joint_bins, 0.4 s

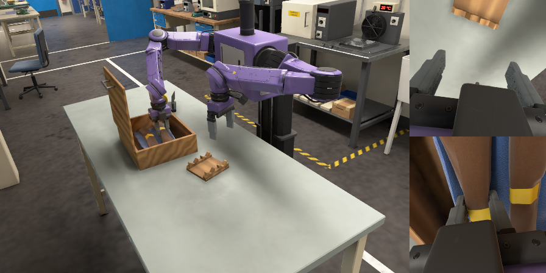R joints 101 32 60 105 -65 -76 4, 457 -103 937, 0 0 -100, 100 -4 0, 34. L joints 131 84 55 139 -47 -111 24, 346 280 1080, 0 0 -100, -91 -41 0, 94. Torso joints 840. Base. Camera 840 1217 1644, -36 -80 -48, -89 45 -8

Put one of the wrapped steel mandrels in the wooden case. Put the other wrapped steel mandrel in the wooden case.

125 126 126 126 123 132 128 2 128 127 128 127 128 129 127 255 128 128 128 128
